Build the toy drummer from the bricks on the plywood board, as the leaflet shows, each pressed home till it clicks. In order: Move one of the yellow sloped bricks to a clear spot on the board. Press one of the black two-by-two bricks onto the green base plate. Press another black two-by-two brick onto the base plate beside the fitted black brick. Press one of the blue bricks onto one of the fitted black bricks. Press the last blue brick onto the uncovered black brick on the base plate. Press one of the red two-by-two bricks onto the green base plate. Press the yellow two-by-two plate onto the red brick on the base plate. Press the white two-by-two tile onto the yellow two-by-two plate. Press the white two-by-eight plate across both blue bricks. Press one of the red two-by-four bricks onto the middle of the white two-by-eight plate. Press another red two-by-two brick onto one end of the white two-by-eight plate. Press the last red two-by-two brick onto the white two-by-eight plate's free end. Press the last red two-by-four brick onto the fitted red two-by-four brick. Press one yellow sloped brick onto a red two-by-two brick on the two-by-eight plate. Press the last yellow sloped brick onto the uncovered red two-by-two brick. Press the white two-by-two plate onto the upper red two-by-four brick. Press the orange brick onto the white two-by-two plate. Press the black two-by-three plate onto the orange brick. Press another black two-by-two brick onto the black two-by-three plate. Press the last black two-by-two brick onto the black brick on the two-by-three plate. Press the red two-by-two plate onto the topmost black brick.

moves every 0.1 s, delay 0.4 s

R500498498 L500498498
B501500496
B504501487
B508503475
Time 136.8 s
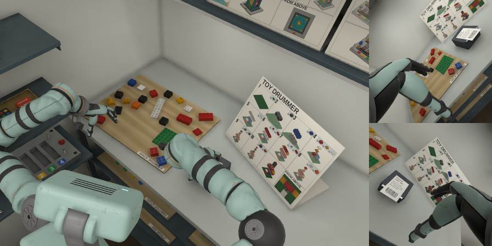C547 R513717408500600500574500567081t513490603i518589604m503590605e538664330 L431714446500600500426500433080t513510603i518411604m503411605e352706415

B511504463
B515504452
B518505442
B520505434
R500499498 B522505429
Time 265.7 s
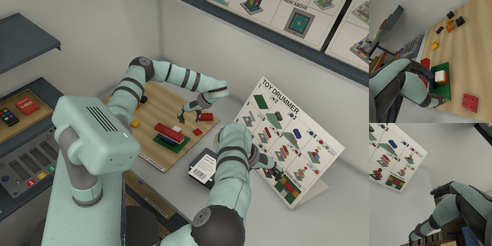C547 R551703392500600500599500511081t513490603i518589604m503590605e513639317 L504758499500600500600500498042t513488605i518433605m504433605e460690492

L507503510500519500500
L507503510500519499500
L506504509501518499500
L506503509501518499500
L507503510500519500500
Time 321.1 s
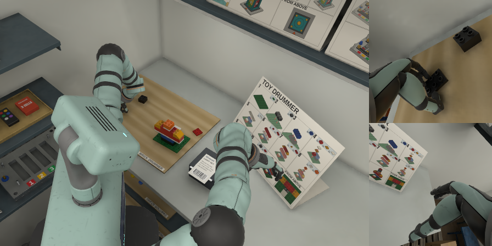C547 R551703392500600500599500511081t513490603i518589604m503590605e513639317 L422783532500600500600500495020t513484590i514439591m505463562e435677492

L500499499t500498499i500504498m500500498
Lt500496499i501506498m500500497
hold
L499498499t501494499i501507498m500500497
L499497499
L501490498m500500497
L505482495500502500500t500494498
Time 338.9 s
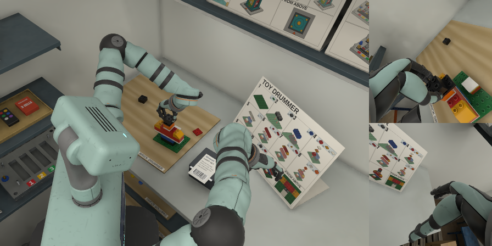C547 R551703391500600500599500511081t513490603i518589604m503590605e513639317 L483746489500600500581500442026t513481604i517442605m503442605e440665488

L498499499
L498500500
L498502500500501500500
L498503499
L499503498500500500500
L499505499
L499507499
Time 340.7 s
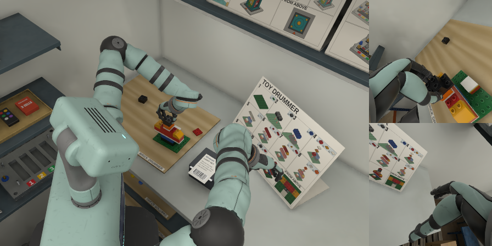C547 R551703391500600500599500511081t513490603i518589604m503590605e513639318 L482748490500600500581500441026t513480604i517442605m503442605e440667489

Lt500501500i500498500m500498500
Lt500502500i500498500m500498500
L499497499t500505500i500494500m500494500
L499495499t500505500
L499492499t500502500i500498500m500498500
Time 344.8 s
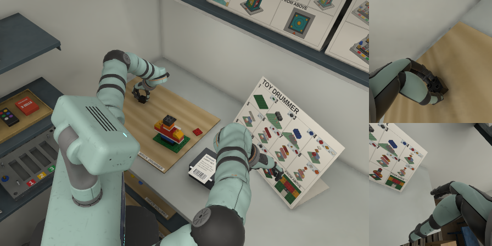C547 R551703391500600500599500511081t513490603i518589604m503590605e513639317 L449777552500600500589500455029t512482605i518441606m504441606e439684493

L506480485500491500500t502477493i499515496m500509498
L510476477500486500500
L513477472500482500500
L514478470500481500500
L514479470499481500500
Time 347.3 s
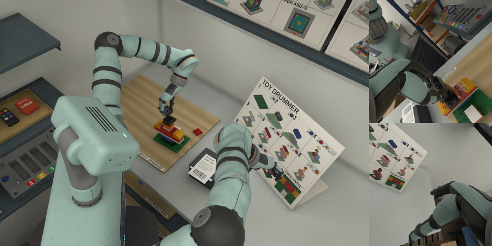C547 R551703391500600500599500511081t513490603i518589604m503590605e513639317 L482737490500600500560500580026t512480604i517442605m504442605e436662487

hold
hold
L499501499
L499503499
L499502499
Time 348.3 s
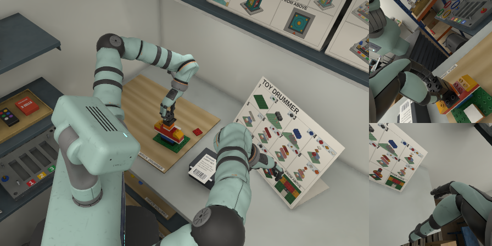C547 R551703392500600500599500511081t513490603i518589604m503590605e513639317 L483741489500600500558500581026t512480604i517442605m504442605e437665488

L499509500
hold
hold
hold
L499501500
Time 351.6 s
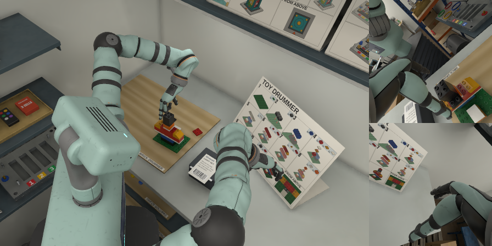C547 R551703392500600500599500511081t513490603i518589604m503590605e513639317 L483736490500600500558500582059t512510603i513413605m505464565e436663487

hold
L508494502500503500500t501492501i500506501
L518492507500506500500t501488497i500511495
L529500513500508500500t500485490i500512491
L537510517500511500500t500488488i500509489
L540516518500512500500t500491489i500507489
L539520516501511500500t500496499i500503499m500500499
L535526512502510500500t500500499i500500498
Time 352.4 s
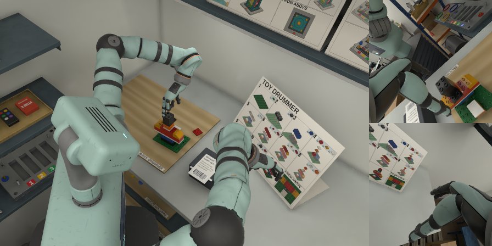C547 R551703391500600500599500511081t513490603i518589604m503590605e513639317 L486734491500600500562500579050t513504604i513419606m505464563e438666489

L528532510502509499500t500498499i500499500
L518539507501506499500t500495498i501506497m500500499
L509544504501504499500t500500498i500501497m500500501
L503546501t499500500i500501500m500500501
L500546500t500493497i500506497m500500499
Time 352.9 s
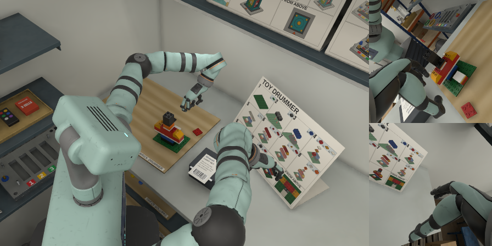C547 R551703392500600500599500511081t513490603i518589604m503590605e513639317 L507745501499600499576501565031t513491594i513430595m505464562e459688492

L499541500t500500499i500500499m500499500
L499532499t500501499m500499500
L499517498m500500501
hold
hold
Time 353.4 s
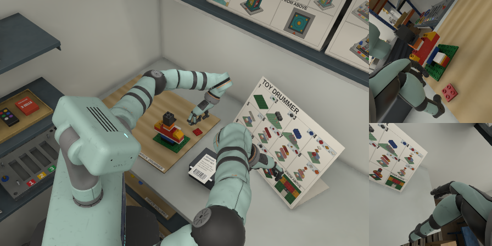C547 R551703392500600500599500511081t513490603i518589604m503590605e513639317 L512769503499600499580501560027t513488591i513433592m505464562e470703489

hold
hold
hold
L499504499
L498509499t500498500i500503500
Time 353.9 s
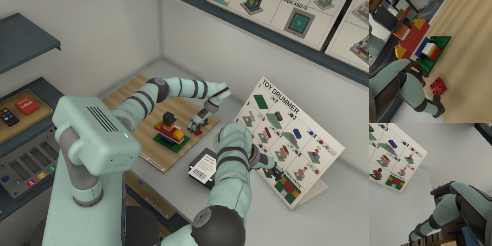C547 R551703391500600500599500511081t513490603i518589604m503590605e513639317 L512778503500600500580500560028t513489590i513432591m505463563e472709487

L498509498t500495500i500505501
L499507498
L499503499t501496500i501505500
Li501505500
Lt501498500i501505500
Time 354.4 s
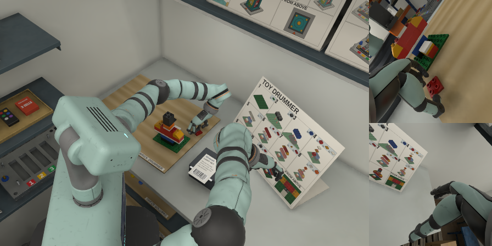C547 R551703392500600500599500511081t513490603i518589604m503590605e513639317 L512781504500600500580500560027t513488591i513433591m505463563e472710486

Li500505500
Lt500498500i500505500
Lt499501500i500501500
Lt500498499i501503498m500500498
Lt500495498i501505497m500500497
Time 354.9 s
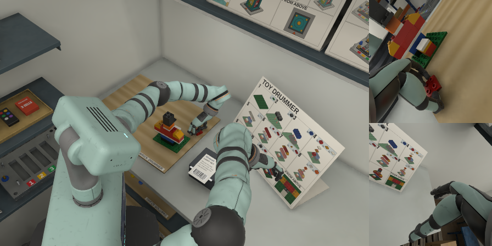C547 R551703392500600500599500511081t513490603i518589604m503590605e513639317 L512783504500600500580500560018t514483591i514441592m505463563e473712486

hold
Lt501494499i501506499m500500497
Lm500500497
Li501507498
L498496498t500495498m500500497
L498490498
L499479499
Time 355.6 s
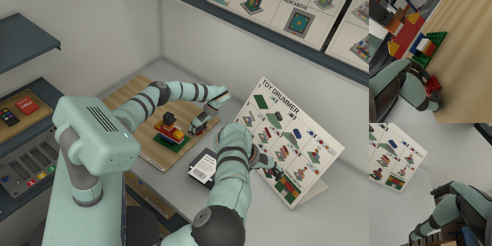C547 R551703392500600500599500511081t513490603i518589604m503590605e513639317 L512783504500600500580500560016t514482590i514442591m505463560e473712486

L499467499m500500498
L499458498
L498453499
L496450498500499500500m500499498
L493450496500498500500
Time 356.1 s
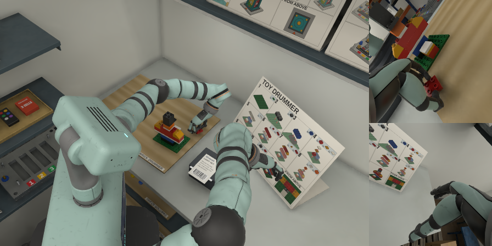C547 R551703392500600500599500511081t513490603i518589604m503590605e513639317 L512779504500600500580500560016t514482591i514442592m505463556e472709487

L485453492499496501500
L476458488499493501500
L467466486499490500500
L460474483499488500500
L457479480499488501500
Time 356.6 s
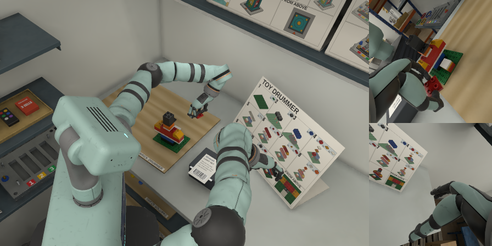C547 R551703392500600500599500511081t513490603i518589604m503590605e513639317 L511754503501600501579499561016t514482591i514442592m505462553e465693491

L456482479499487501500
L463491481499488501500
L475505486499491500500
L486510493499495500500
L493505498
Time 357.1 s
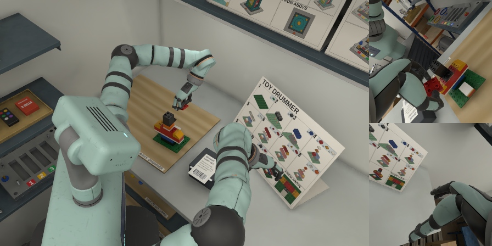C547 R551703392500600499599500511081t513490603i518589604m503590605e513639317 L494737495501600501567499574016t514481591i514442592m505462553e444675492

L498500499
hold
hold
hold
hold
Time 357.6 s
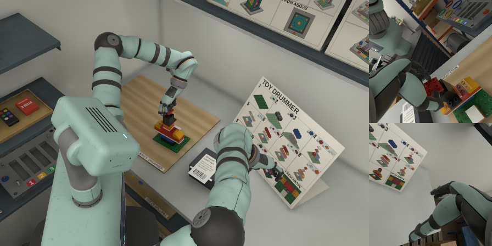C547 R551703391500600500599500511081t513490603i518589604m503590605e513639317 L482738489500600500557500582016t514481591i514442592m505462553e436663487

hold
hold
L499500499500501500500
L498501499500502500500
L498502499500502500500
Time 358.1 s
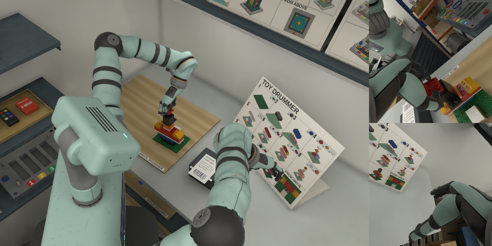C547 R551703391500600500599500511081t513490603i518589604m503590605e513639317 L482738489500600500557500582016t514481591i514442592m505462553e436663487

L499503499
L499503499
L499503498
L499502498
L499501499
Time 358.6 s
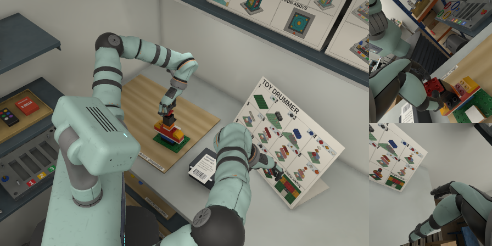C547 R551703392500600500599500511081t513490603i518589604m503590605e513639317 L482740489500600500559500581016t514481591i514442592m505462553e437663487

L499501499
L499502498
hold
hold
L499501499
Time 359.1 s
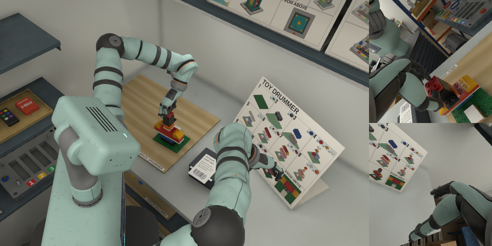C547 R551703392500600500599500511081t513490603i518589604m503590605e513639317 L482741489500600500559500581016t514481591i514442592m505462553e437664488

hold
Lt499496499i501505499
L498500499t499499500i500502500
L498498499t500501500i500499500
Lt500502500
Lt500503500i500497500
L499498498t500504500i500495500m500500501
L499496498t499505500i499493500m500501504
L500493499t499503500m500500505
L500492499500499500500t500496500i500504500m500501509
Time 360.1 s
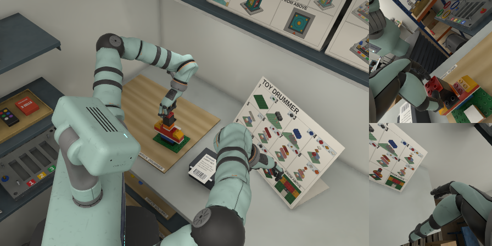C547 R551703392500600500599500511081t513490603i518589604m503590605e513639317 L482741489500600500558500581017t514482591i514442591m505462553e437664488

L500492498t501490500
L499494499t501491500
L499496499t500498499i500502499m500500501
Lt499504499i500502500
L499499499t500501499i501504500
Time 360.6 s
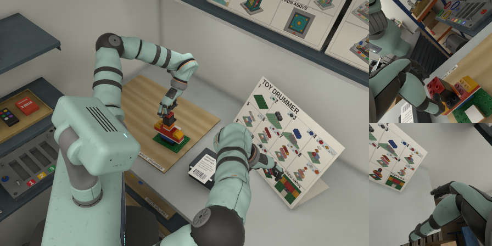C547 R551703391500600500599500511081t513490603i518589604m503590605e513639317 L482740489500600500558500581025t514487591i514435592m505463558e437664487

L499501499t500498500i500504501
L499504499i500503500
L499506499t500496500
L499506498t500499500i500502499
L499505498t500498499i501504499m500500499
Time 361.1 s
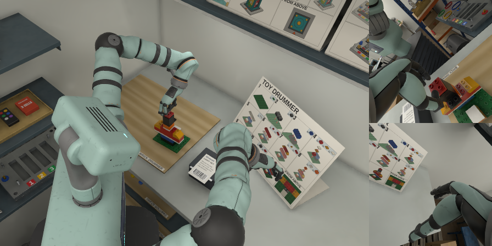C547 R551703392500600500599500511081t513490603i518589604m503590605e513639317 L482739489500600500558500582016t514482590i514442591m505463562e437663487

L499505499t500496499i501506499m500500497
L499506499i501505499
L499505500t501495499i501505499m500500497
Lm500500497
L498504500
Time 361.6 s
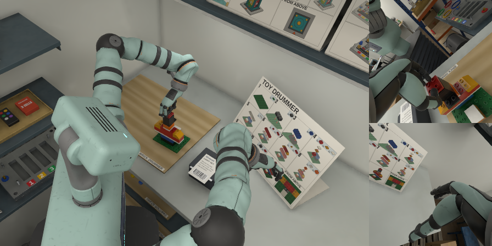C547 R551703391500600500599500511081t513490603i518589604m503590605e513639317 L482741489500600500558500582010t514478590i515446590m505464562e437665488

Lt500498500i500504500m500500497
L498503500i500503500
L498498500t500500501i500501500m500500501
L498492500t500502501i499498501m500500504
L498487499t500508501i499490501m500500505
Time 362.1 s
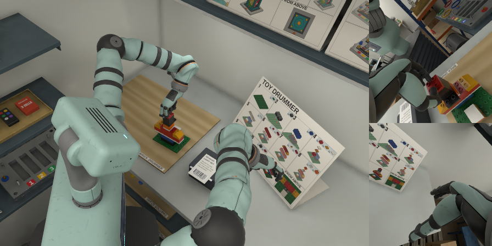C547 R551703391500600500599500511081t513490603i518589604m503590605e513639318 L483742489500600500558500582007t515476589i515448590m505463557e438665488

L499484498t500503500i499495501m500500505
L502478497t499506500i499492500
L507474496t500501500i500498500
L522482494t499507500i499493499
L537492493t499510502i499489502
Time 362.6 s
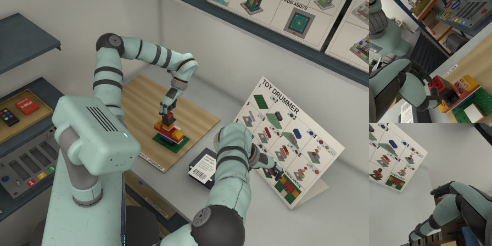C547 R551703392500600499599500511081t513490603i518589604m503590605e513639318 L482740490500600500558501582010t514478591i515446591m505464559e437664487

L544498492t499515508i499484509
L545500491t499515512i499482514
L544500490t501518511i500485511
L542499489t501515506i501491504
L536499491t500509501i501495499
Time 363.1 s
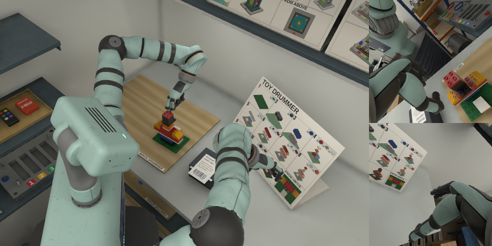C547 R551703391500600500599500511081t513490603i518589604m503590605e513639317 L492730488500600500558500582024t513486591i513435592m505464562e441669490

L527499493t499504499
L514499495
L504499498
hold
hold
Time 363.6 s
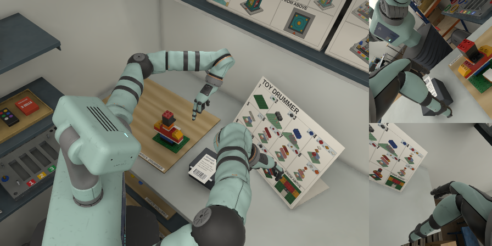C547 R551703392500600500599500511081t513490603i518589604m503590605e513639317 L515731484499600499558501582058t514509604i513413605m505464562e460687492

hold
hold
hold
hold
hold
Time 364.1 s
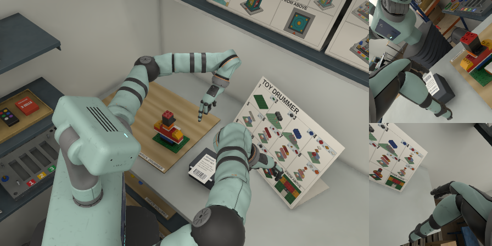C547 R551703392500600500599500511081t513490603i518589604m503590605e513639317 L519731483500600500558501582061t513511603i513411604m505464562e464688491

hold
hold
hold
hold
hold
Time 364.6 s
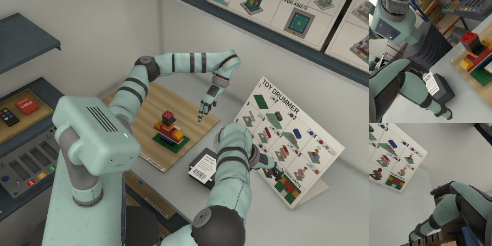C547 R551703392500600500599500511081t513490603i518589604m503590605e513639317 L519731483500600500558500582061t513511603i513411604m505464562e464688491

hold
hold
hold
hold
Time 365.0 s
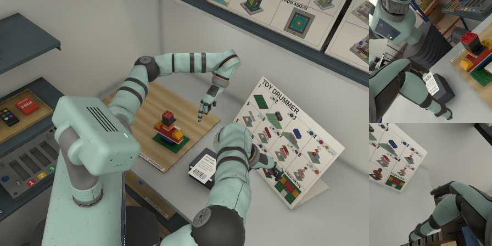C547 R551703392500600500599500511081t513490603i518589604m503590605e513639317 L519731483500600500558500582061t513511603i513411604m505464562e464688491

hold
hold
hold
hold
hold
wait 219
done
